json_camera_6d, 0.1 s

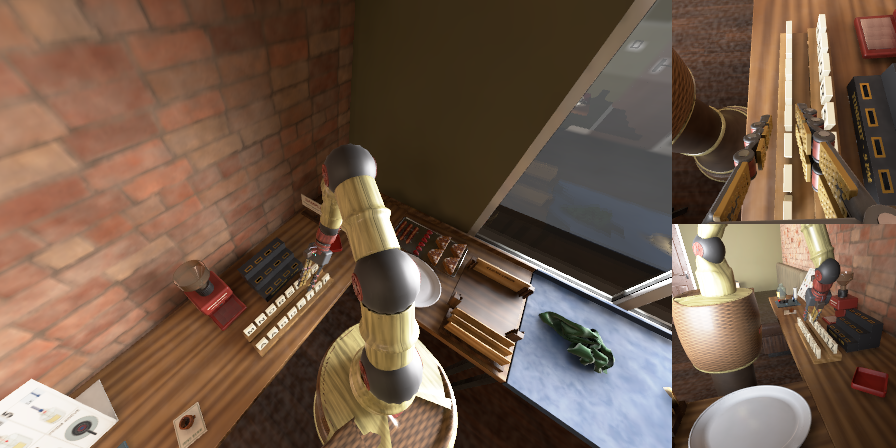R -124 251 939, -37 89 27, -79 -45 42, 29. Base. Camera 1045, 0 -65 -76
{"arm": {"position": [-0.124, 0.251, 0.939], "rotation": [-0.493, 0.058, -0.868, -0.789, -0.451, 0.418], "gripper": 0.029}, "base": [0.000, 0.000, 0.000]}

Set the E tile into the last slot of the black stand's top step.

{"arm": {"position": [-0.136, 0.258, 0.942], "rotation": [-0.514, 0.050, -0.856, -0.757, -0.496, 0.426], "gripper": 0.029}, "base": [0.000, 0.000, 0.000]}
